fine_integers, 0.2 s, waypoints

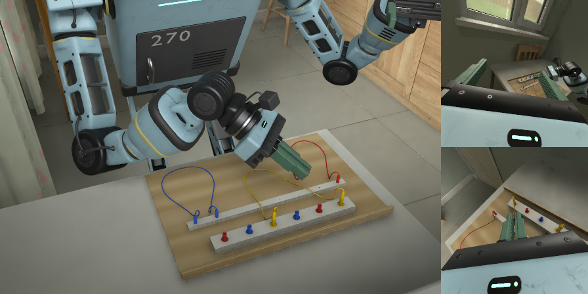R 544 65 841, 54 61 -57, 75 -67 -1, 4. L 437 369 1022, 81 -59 -7, -59 -81 2, 110. Camera 1063 -271 1354, -75 26 -61, 35 94 -2
54383,6494,84118,-22773,-10140,-11794,441,43702,36875,102246,19325,-6013,17883,11000

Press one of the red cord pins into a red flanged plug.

55346,1624,84162,-23376,-9329,-12097,0,43703,36868,102249,19330,-6011,17882,11000
